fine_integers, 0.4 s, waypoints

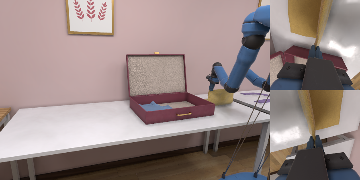R 558 -199 167, 18 0 -98, 98 1 18, 9. L 558 52 167, 18 0 -98, -98 0 -18, 4. Base. Camera -765 1233 566, 92 -30 -25, -31 -95 2
55767,-19880,16748,21206,21333,1953,925,55782,5220,16733,-21306,21200,-1961,434,0,0,0

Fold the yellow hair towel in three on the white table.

53096,-19861,16134,21239,21378,1820,501,52997,5239,16055,-21316,21195,-1930,0,1,-20,0
